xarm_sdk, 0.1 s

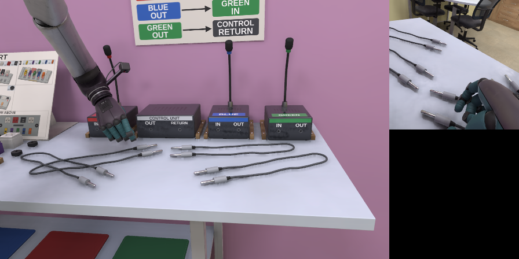R 627 -98 32, 25 -37 -90, -83 -56 0, 13, tips 17 27 106, 17 66 107, 6 44 74, -10 41 66, -21 39 59. Base. Camera -102 -515 328, 90 30 -32, 30 -95 -5
arm.set_servo_cartesian([627.2, -97.7, 31.5, 180.0, -26.2, -56.0])
arm.set_gripper_position(112)
arm.move_thumb(17.1, 27.2, 106.2)
arm.move_index(17.4, 66.2, 107.2)
arm.move_middle(6.0, 43.6, 74.4)
arm.move_ring(-9.9, 40.5, 65.7)
arm.move_little(-21.4, 39.0, 59.5)
base.move(0.0, 0.0, 0.0)

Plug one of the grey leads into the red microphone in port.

arm.set_servo_cartesian([625.5, -109.6, 12.6, 180.0, -26.1, -55.9])
arm.set_gripper_position(110)
arm.move_thumb(17.0, 27.8, 106.2)
arm.move_index(16.9, 66.2, 107.2)
arm.move_middle(6.0, 43.6, 74.5)
arm.move_ring(-10.0, 40.6, 65.8)
arm.move_little(-21.5, 39.0, 59.7)
